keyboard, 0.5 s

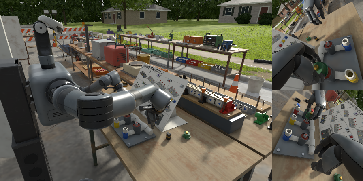R 82 518 762, 0 100 0, -10 0 100, 25, tips 17 26 124, 25 67 124, 6 67 125, -13 40 66. L -67 536 970, 0 100 0, -90 0 44, 32, tips 17 -21 123, 26 -69 124, 6 -70 124, -13 -42 57. Base. Camera 665, 0 39 92, 100 0 0

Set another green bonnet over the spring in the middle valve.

L> d4 f21 x15
